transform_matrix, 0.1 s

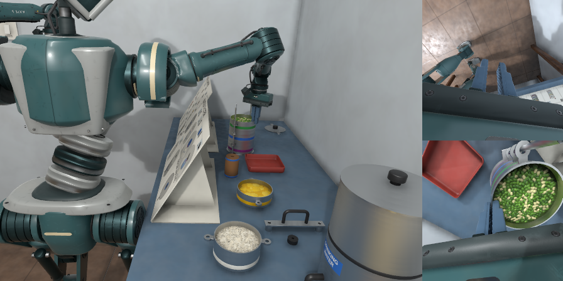R 393 -567 152, 0 2 -100, 58 81 2, 3. L 451 232 320, -1 0 -100, 80 -59 -1, 18. Base. Camera -750 -326 521, 93 -5 -38, -4 -100 5
right matrix: -0.815 0.580 -0.003 0.393 0.579 0.815 0.021 -0.567 0.015 0.016 -1.000 0.152; gripper: 0.003
left matrix: 0.594 0.804 -0.006 0.451 0.804 -0.594 0.003 0.232 -0.001 -0.007 -1.000 0.320; gripper: 0.018
base: 0.000 0.000 0.000

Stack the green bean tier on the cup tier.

right matrix: -0.814 0.580 0.000 0.393 0.580 0.814 0.023 -0.567 0.013 0.019 -1.000 0.152; gripper: 0.018
